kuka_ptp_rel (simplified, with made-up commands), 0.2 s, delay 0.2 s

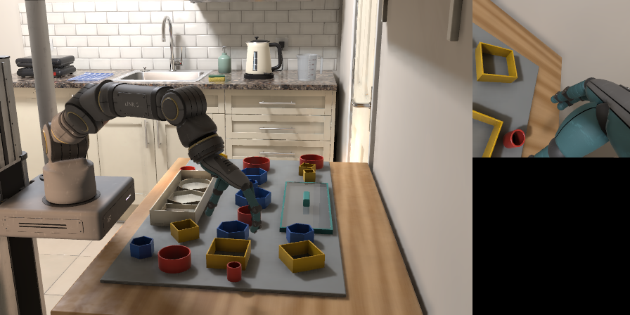R joints 55 57 38 36 -29 59 -10, 548 -403 121, -7 -3 -100, 90 -43 -5, 81, tips 13 -10 103, 18 89 104, 3 90 105. Torso joints 488. Base. Camera 662 -1255 487, -12 95 -28, 99 12 -1

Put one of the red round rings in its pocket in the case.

PTP_REL {A1 0.21, A2 0.81, A3 1.92, A4 -0.84, A5 -2.02, A6 0.54, A7 0.24}
